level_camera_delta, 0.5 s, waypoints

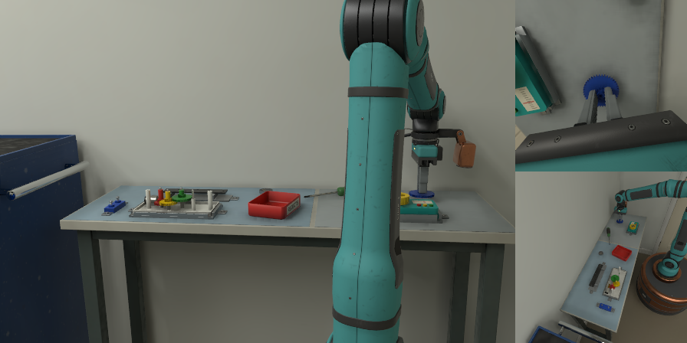R 437 340 1267, 0 100 0, 15 0 99, 15. Camera 379, -1 22 98, 100 2 0

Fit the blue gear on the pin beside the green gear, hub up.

R430416492500500500485
